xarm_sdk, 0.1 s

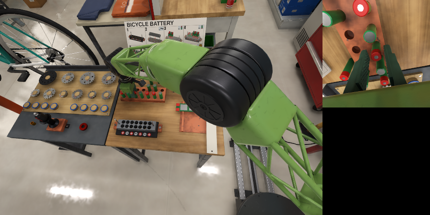R 1080 73 52, 1 0 -100, -64 77 0, 30. Camera 595 225 727, 41 -25 -88, -69 -71 -12
arm.set_servo_cartesian([1079.9, 73.1, 52.3, -179.8, 0.3, -140.2])
arm.set_gripper_position(243)

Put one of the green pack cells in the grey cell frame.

arm.set_servo_cartesian([1079.9, 73.1, 52.0, -179.8, 0.3, -140.2])
arm.set_gripper_position(79)
